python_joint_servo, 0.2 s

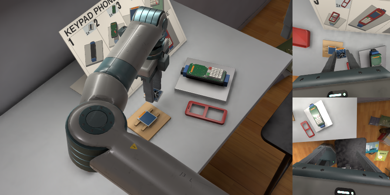R joints 118 53 -98 112 -69 97 -121, 521 -294 1040, 0 0 -100, 0 -100 0, 128. L joints 98 23 -99 82 98 -85 86, 686 105 888, 0 -1 -100, 47 -88 1, 41. Torso joints 601. Camera 155 477 1673, 52 -34 -78, -59 -80 -5
right.servo_j([2.068, 0.930, -1.712, 1.961, -1.200, 1.696, -2.108])
right.gripper.move(0.128)
left.servo_j([1.713, 0.399, -1.720, 1.427, 1.710, -1.486, 1.507])
left.gripper.move(0.041)
torso.move(0.601)

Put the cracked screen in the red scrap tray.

left.servo_j([1.711, 0.523, -1.715, 1.475, 1.699, -1.507, 1.407])
left.gripper.move(0.031)
